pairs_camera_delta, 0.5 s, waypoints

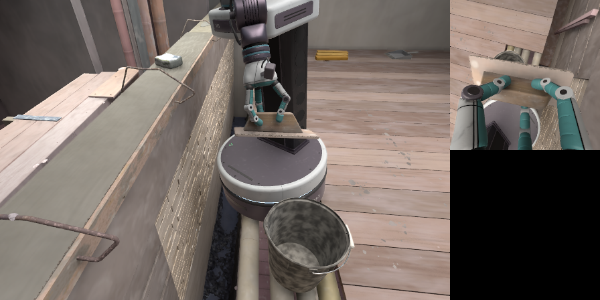R 92 -70 550, 17 96 20, -89 7 44, 33, tips 0 -30 121, 16 9 121, -18 10 123. Camera 906, -2 -79 -61

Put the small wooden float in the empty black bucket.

position x=+127 y=+139 z=+69 rotation rx=+5.3 ry=-13.2 rz=-7.8 grip=-15 thumb thumb_x=+0 thumb_y=+3 thumb_z=+0 index index_x=-17 index_y=-9 index_z=-9 middle middle_x=+19 middle_y=-11 middle_z=-11
